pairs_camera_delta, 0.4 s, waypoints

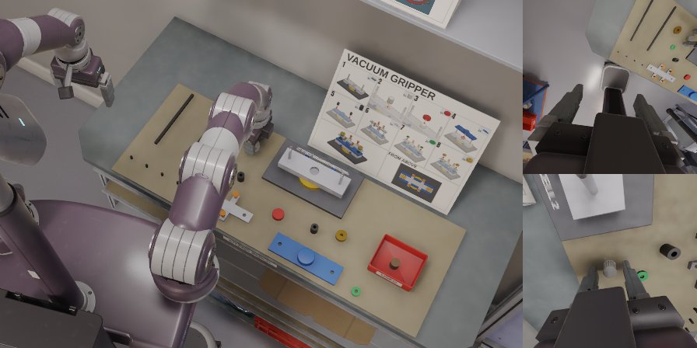R -18 -84 1847, -3 47 88, -49 76 -43, 46. L -386 -177 1503, -2 46 89, 97 23 -9, 94. Base. Camera 1627, 3 -47 -88

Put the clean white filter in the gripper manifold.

R: position x=-1 y=+0 z=+0 rotation rx=+0.3 ry=+0.4 rz=-0.2 grip=-27 | L: position x=+0 y=+0 z=+0 | base forward=+0 left=+0 turn_left=+0.0
